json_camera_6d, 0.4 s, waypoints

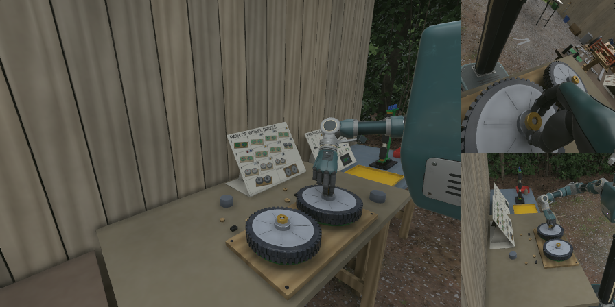R 350 128 799, 5 95 31, -45 30 -84, 30, tips 15 22 125, 24 66 126, 6 67 125, -9 40 66, -21 39 60. Base. Camera 501, -5 -95 -31
{"arm": {"position": [0.350, 0.128, 0.799], "rotation": [0.894, 0.093, -0.439, -0.445, 0.298, -0.844], "gripper": 0.030, "thumb": [0.015, 0.022, 0.125], "index": [0.024, 0.066, 0.126], "middle": [0.006, 0.067, 0.125], "ring": [-0.009, 0.040, 0.066], "little": [-0.021, 0.039, 0.060]}, "base": [0.000, 0.000, 0.000]}

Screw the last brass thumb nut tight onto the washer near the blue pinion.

{"arm": {"position": [0.351, 0.128, 0.799], "rotation": [0.509, 0.246, -0.825, -0.859, 0.199, -0.471], "gripper": 0.009, "thumb": [0.018, 0.055, 0.113], "index": [0.022, 0.051, 0.120], "middle": [0.005, 0.050, 0.118], "ring": [-0.009, 0.040, 0.063], "little": [-0.021, 0.039, 0.057]}, "base": [0.000, 0.000, 0.001]}
